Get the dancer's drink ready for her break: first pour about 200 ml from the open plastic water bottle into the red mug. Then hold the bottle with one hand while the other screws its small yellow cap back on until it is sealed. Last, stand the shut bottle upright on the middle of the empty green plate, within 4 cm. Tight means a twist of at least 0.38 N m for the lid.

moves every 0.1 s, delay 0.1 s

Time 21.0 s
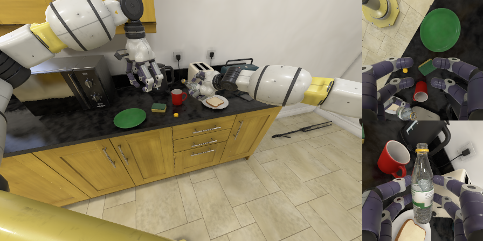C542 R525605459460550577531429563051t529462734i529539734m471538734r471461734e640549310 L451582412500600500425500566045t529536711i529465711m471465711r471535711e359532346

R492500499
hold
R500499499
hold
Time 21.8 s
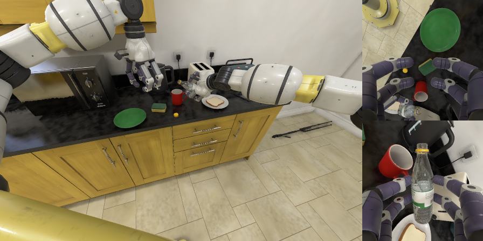C542 R521606459463551577529427562051t529462734i529539734m471538734r471461734e635548312 L451582412500600500425500566045t529536711i529465711m471465711r471535711e359532347

hold
hold
R505503499501500493500
R510506498502500486500
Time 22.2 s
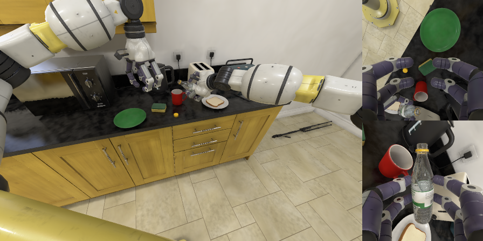C542 R520606459463551577529427562051t529462734i529539734m471538734r471461734e635548312 L451582412500600500425500566045t529536711i529465711m471465711r471535711e359532347

R508505499503500483500
R504500500502501484500e481479504
R501495500502501486500e481478503
R499491499501500488500e483479502
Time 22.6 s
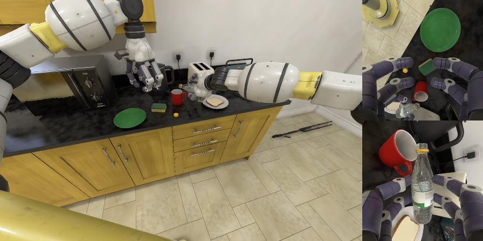C542 R524608459474555579512420559051t529462734i529539734m471538734r471461734e631542313 L451582412500600500425500566045t529536711i529465711m471465711r471535711e359532347

R500491499500501490500
R499490500501501492500
R499492499501500493500
R500494499500500494500
